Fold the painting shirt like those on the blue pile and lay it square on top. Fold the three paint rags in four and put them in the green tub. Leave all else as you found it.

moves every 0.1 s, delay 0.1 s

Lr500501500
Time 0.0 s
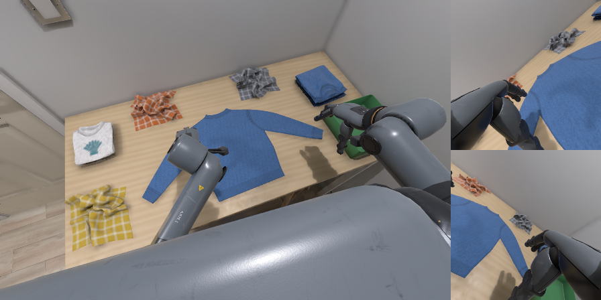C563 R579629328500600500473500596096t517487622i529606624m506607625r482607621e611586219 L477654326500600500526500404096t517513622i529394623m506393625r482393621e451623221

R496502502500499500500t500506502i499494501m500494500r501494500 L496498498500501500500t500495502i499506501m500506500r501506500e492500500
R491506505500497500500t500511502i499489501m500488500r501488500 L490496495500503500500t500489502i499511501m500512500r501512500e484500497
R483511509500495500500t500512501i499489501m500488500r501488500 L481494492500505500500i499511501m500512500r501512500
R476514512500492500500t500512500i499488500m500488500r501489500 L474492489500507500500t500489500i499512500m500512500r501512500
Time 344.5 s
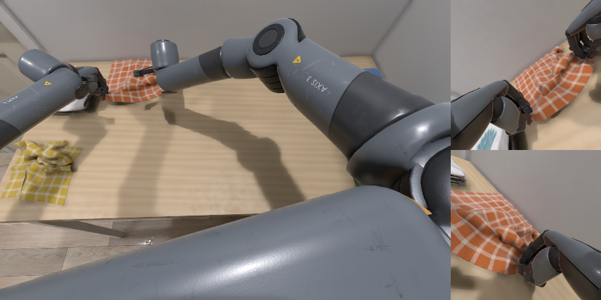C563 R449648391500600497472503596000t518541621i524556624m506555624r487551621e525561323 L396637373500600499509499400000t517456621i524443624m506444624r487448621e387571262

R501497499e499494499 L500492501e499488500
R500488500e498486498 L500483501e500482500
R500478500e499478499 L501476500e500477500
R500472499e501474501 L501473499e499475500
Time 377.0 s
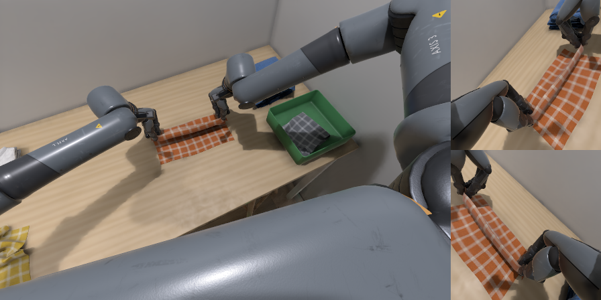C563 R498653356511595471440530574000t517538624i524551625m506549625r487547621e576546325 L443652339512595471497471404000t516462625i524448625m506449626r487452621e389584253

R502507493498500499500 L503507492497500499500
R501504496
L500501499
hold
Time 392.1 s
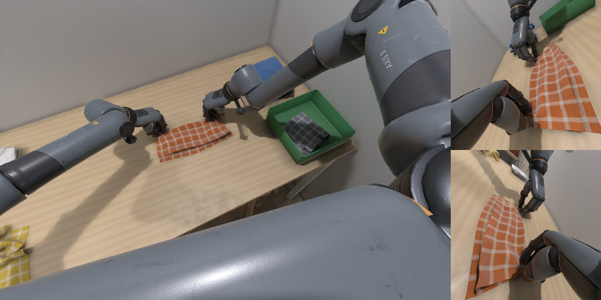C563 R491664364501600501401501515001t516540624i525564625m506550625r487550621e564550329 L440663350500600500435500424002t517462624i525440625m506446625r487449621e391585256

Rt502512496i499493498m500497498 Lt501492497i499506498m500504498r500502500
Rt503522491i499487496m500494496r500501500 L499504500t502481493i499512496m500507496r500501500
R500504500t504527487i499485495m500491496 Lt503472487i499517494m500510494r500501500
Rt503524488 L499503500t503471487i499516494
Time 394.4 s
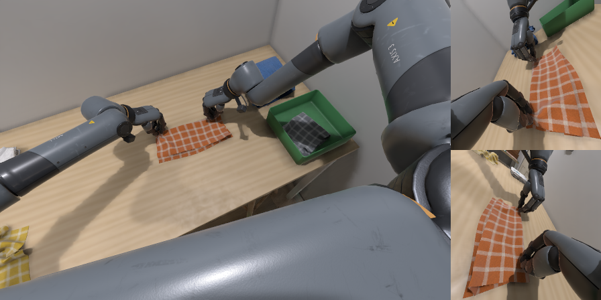C563 R491659362501600500401501515000t517550621i524558624m506549624r487550621e567544328 L441657348500600500435500424000t517460624i524444624m506447626r487452621e388583253

R502483493t503519490m500495497r500502500 L503484493
R502483493499501500500t502512494i499493498m500497498 L503484493
R502485493t500504497i500498499m500499499 L504486492
R502489493t499495500i500503501m500501501 L503489493
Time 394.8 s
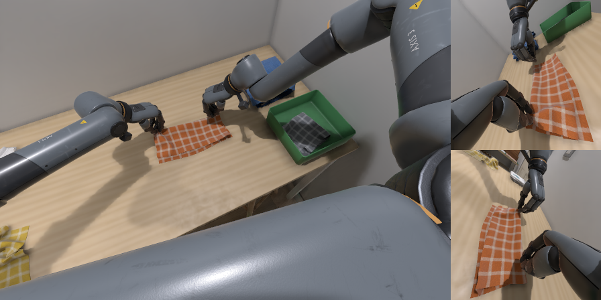C563 R492652360501600500401501515000t517550621i525558624m506549624r487551621e569539327 L442650346500600500435500424000t517460624i524444624m506447626r487452621e386581251

R501494496t499495500m500502501 L502494496
hold
hold
Rt499497501 L500501500
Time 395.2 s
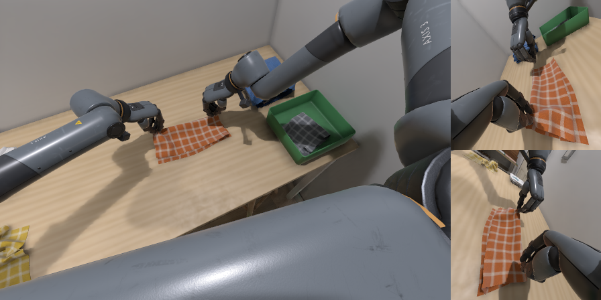C563 R493649358501600499401501515000t518547621i525561625m506549624r487552621e570536326 L443647344500600500435500424000t517460624i524444624m506447626r487452621e385579250

hold
Ri500499500
Rm500502501
L501500499
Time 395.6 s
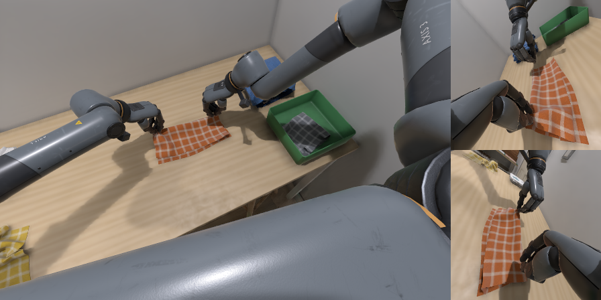C563 R493649358501600499401501515000t518547621i525561625m506550624r487552621e570536326 L443648344500600500435500424000t517460624i524444624m506447626r487452621e385579250

hold
L500500500
hold
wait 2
R498501503t498495501m500504501r500502500
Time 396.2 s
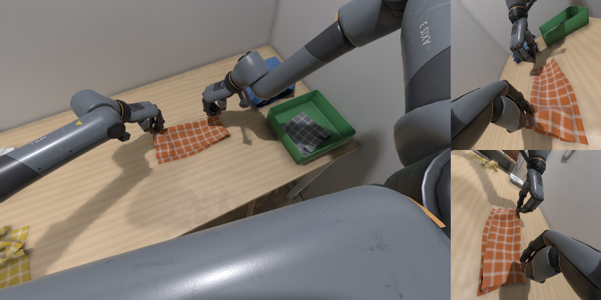C563 R493649358501600499401501515000t518547621i525560625m506550624r487552621e570536326 L443648344500600500435500424000t517460624i524444624m506447626r487452621e385580250

R496502506t498485502i501505500m500508501r499508500
R494503509501500501500t498476502i501511500m500519502r498518500
R493504510t499476501i501512500m500522502
R493506509m500515500r499510500
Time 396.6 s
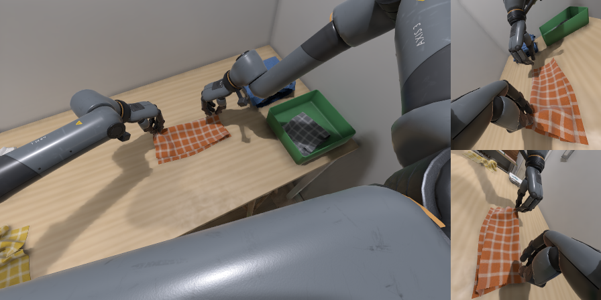C563 R491650360500600500401500515011t517534623i525565625m506558626r486559621e568537327 L443648344500600500435500424000t517460624i524444624m506447626r487452621e385580250

R494507508500499500500t500493500m500508499r499507500
R495508506
R496508505m500501499
R496510504t500501500
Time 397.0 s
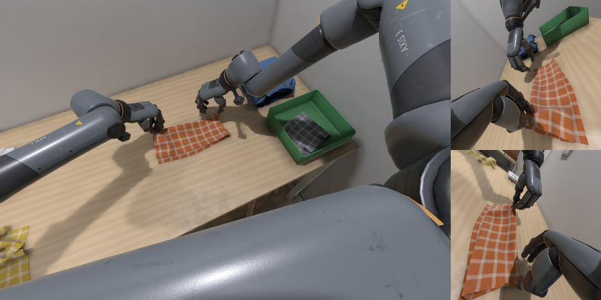C563 R488653364500600500401500514038t516519623i526573625m506574626r485572621e564540328 L443648344500600500435500424000t517460624i524444624m506447626r487452621e385580250

R497511504
R498511503t501501501m500499500
R499508502
R500505500
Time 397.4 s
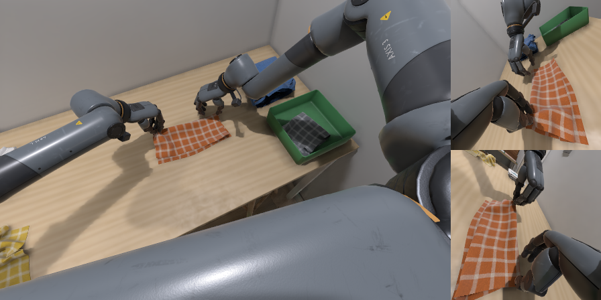C563 R487658366500600500401500515037t517520623i526573625m506574625r485573621e561545329 L443648344500600500435500424000t517460624i524444624m506447626r487452621e385580250

hold
hold
hold
hold
R500505500501500500500
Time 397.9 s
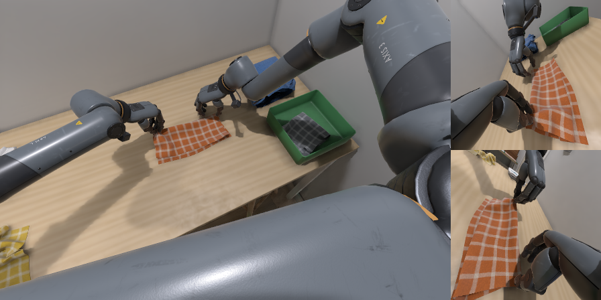C563 R487659365500600500401500515036t517520624i526573625m506573625r485573621e561546329 L443648344500600500435500424000t517460624i524444624m506447626r487452621e385580250

R500509501
R500511501
R499510501
hold
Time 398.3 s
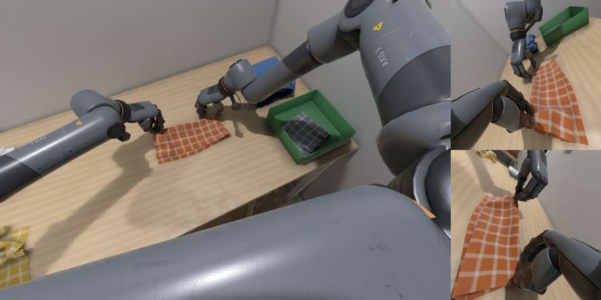C563 R487662366500600501401500515036t517520624i526573625m506573625r485573621e561549329 L443648344500600500435500424000t517460624i524444624m506447626r487452621e385580250

R500502500
hold
R500500499
hold
R500502500
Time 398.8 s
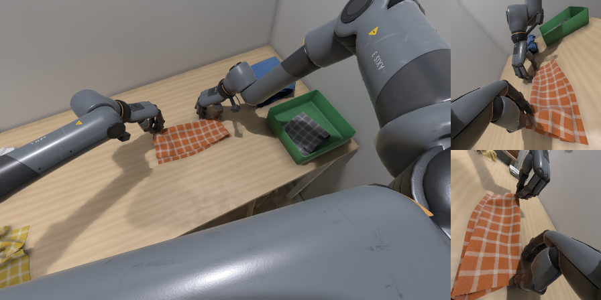C563 R487663366500600501401500515036t517520624i526573625m506573625r485573621e560550329 L443648344500600500435500424000t517460624i524444624m506447626r487452621e385580250

R500503500
R500504500
R500504500
hold
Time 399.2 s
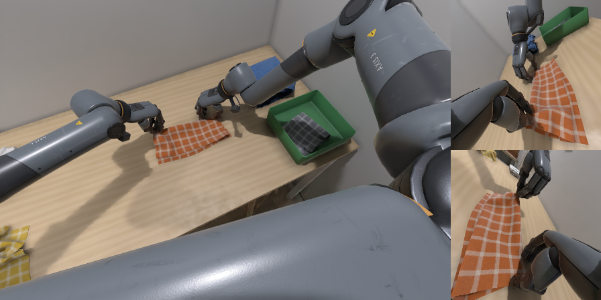C563 R486664366500600501401500515037t517520624i526573625m506573625r485573621e560551329 L443648344500600500435500424000t517460624i524444624m506447626r487452621e385580250

Rt500501500
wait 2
Rt500502499
hold
R501503500500500500500
R501503500t500502500
Rt500502500
R501504500
hold
Rt500502500
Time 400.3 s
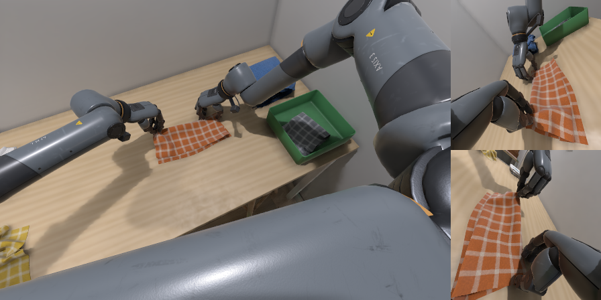C563 R486664366500600501401500515036t517520623i526573625m506573625r485573621e560551329 L443648344500600500435500424000t517460624i524444624m506447626r487452621e385580250

hold
Rt500505500i500495500m500494499r500495500
hold
Rr500495500
Rt500504500i500495500m500496500r500495500
Ri500495500m500496500r500495500
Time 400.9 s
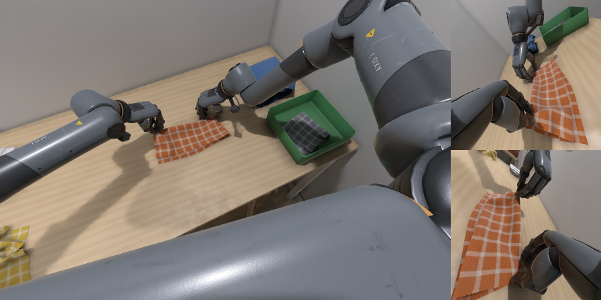C563 R486664366500600501401500515029t516523623i526569625m506567624r486568621e560551329 L443648344500600500435500424000t517460624i524444624m506447626r487452621e385580250

Rt500504500i499495500m500496500r500495500
Rt501505500i499494499m500496500r500495500
Ri499494499m500496500r500495500
Rt501505500i499494499m500496500r500495500
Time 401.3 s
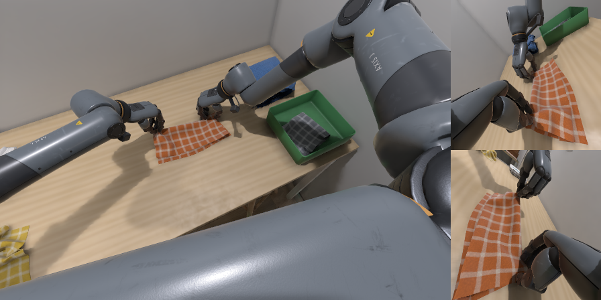C563 R486664366500600501401500515023t516525624i525565625m506563624r486563621e560551329 L443648344500600500435500424000t517460624i524444624m506447626r487452621e385580250

Rt501505500m500496500r500495500
Rt500506500i500496500m500496500r500495500
Rt500506500i500496500m500496500r500495500
Rt500507499m500496500r500494500
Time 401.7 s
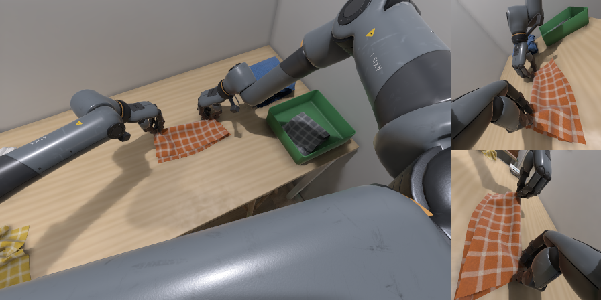C563 R487664366500600501401500515015t516528624i525560624m506558624r487557621e560551329 L443648344500600500435500424000t517460624i524444624m506447626r487452621e385580250

Rt501507500i500495500m500496500r500494500
Rt501507500i500495500m500495500r501494500
R501504500t501506500i499494500m500495500
Rt501507499i499493499m500495500
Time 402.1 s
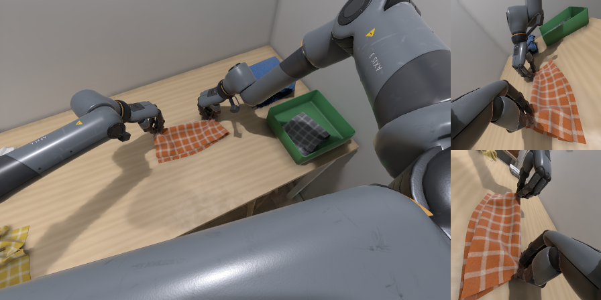C563 R486664366500600501401500515005t516534624i524557625m506553624r487550621e560551329 L443648344500600500435500424000t517460624i524444624m506447626r487452621e385580250

Rt501508499i499492499m500495500
Ri499493498
Rt501506498i500495498m500498499
Rt502517494i499489496m500495497
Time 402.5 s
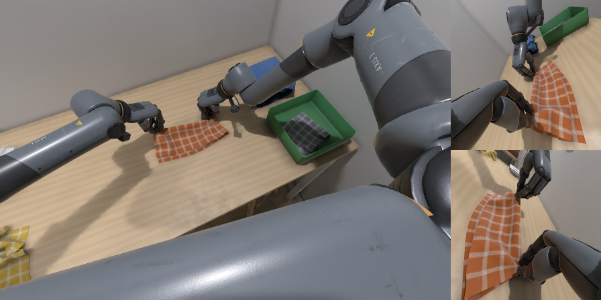C563 R486664366500600501401500515000t516538624i524553625m506549625r487548621e560551329 L443648344500600500435500424000t517460624i524444624m506447626r487452621e385580250

Rt503527489i499483493m500492495
Rt504530487i498481492m500491495
hold
Rt505523489
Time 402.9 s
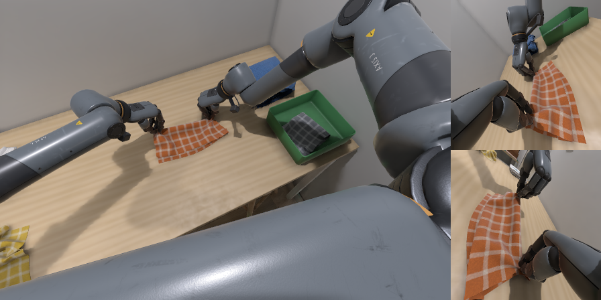C563 R486664366500600501401500515000t515546622i524549624m506547624r487548621e560551329 L443648344500600500435500424000t517460624i524444624m506447626r487452621e385580250

R502504500
hold
hold
hold
hold
hold
hold
R501505500
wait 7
R503499498 L500499500
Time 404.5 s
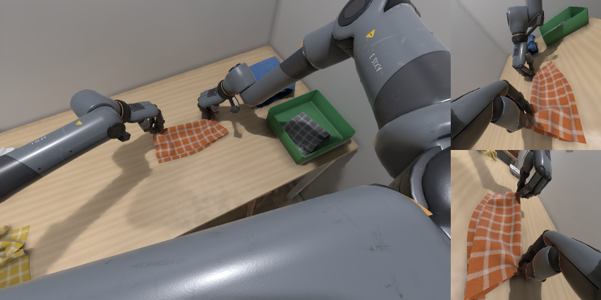C563 R486664366500600501401500515000t515546622i524549625m506548624r487548621e560552329 L443648344500600500435500424000t517460624i524444624m506447626r487452621e385580250

R505492496499501499500 L501498499
R505483493 L501496497500499500500
R506476491 L502494495
R507474488499500500500 L502491494499500500500
